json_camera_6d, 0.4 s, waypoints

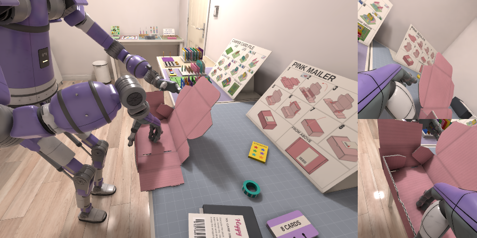R -134 75 600, -29 87 39, 61 -15 78, 78, tips 17 -2 124, 21 92 125, 4 90 124, -12 88 122. L -38 -107 768, 5 74 -67, -100 6 -1, 96, tips 15 15 121, 21 -106 124, 4 -110 124, -13 -110 120. Base. Camera 1214, 3 -83 -56
{"right": {"position": [-0.134, 0.075, 0.600], "rotation": [-0.738, -0.470, 0.485, 0.607, -0.148, 0.781], "gripper": 0.078, "thumb": [0.017, -0.002, 0.124], "index": [0.021, 0.092, 0.125], "middle": [0.004, 0.090, 0.124], "ring": [-0.012, 0.088, 0.122]}, "left": {"position": [-0.038, -0.107, 0.768], "rotation": [-0.033, -0.674, -0.738, -0.998, 0.056, -0.006], "gripper": 0.096, "thumb": [0.015, 0.015, 0.121], "index": [0.021, -0.106, 0.124], "middle": [0.004, -0.110, 0.124], "ring": [-0.013, -0.110, 0.120]}, "base": [0.000, 0.000, 0.000]}

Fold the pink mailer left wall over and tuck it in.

{"right": {"position": [-0.138, 0.087, 0.603], "rotation": [-0.734, -0.478, 0.482, 0.595, -0.110, 0.796], "gripper": 0.078, "thumb": [0.015, 0.000, 0.124], "index": [0.021, 0.095, 0.125], "middle": [0.003, 0.091, 0.125], "ring": [-0.012, 0.088, 0.122]}, "left": {"position": [-0.037, -0.091, 0.729], "rotation": [0.069, -0.667, -0.742, -0.996, -0.089, -0.012], "gripper": 0.096, "thumb": [0.016, 0.014, 0.122], "index": [0.021, -0.109, 0.122], "middle": [0.004, -0.110, 0.123], "ring": [-0.013, -0.110, 0.120]}, "base": [0.000, 0.000, 0.000]}
